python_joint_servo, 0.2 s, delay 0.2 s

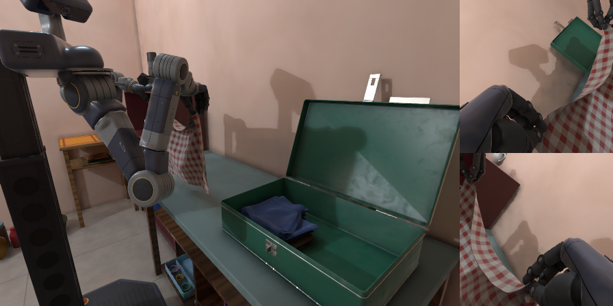R joints 62 43 -19 125 90 -102 -15, 377 -224 358, 33 33 -88, 62 63 47, 0, tips 16 47 121, 26 53 125, 4 54 125, -13 47 122, -28 50 109. L joints 41 40 -13 135 75 -105 -4, 374 150 357, 34 -33 -88, -63 62 -47, 0, tips 15 -51 120, 22 -55 125, 4 -52 124, -13 -49 121, -28 -51 109. Torso joints 592. Base. Camera 5 -975 450, 54 79 -28, 82 -57 -3
right.servo_j([1.084, 0.744, -0.335, 2.184, 1.569, -1.787, -0.263])
right.gripper.move(0.000)
right.move_thumb(0.016, 0.047, 0.121)
right.move_index(0.026, 0.053, 0.125)
right.move_middle(0.004, 0.054, 0.125)
right.move_ring(-0.013, 0.047, 0.122)
right.move_little(-0.028, 0.050, 0.109)
left.servo_j([0.720, 0.694, -0.224, 2.359, 1.304, -1.840, -0.070])
left.gripper.move(0.000)
left.move_thumb(0.015, -0.051, 0.120)
left.move_index(0.022, -0.055, 0.125)
left.move_middle(0.004, -0.052, 0.124)
left.move_ring(-0.013, -0.049, 0.121)
left.move_little(-0.028, -0.051, 0.109)
torso.move(0.592)
base.move(0.000, 0.000, 0.000)

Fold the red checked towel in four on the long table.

right.move_thumb(0.018, 0.067, 0.111)
right.move_index(0.020, 0.038, 0.119)
right.move_middle(0.005, 0.046, 0.121)
left.move_thumb(0.018, -0.067, 0.112)
left.move_index(0.020, -0.040, 0.119)
left.move_middle(0.005, -0.046, 0.121)
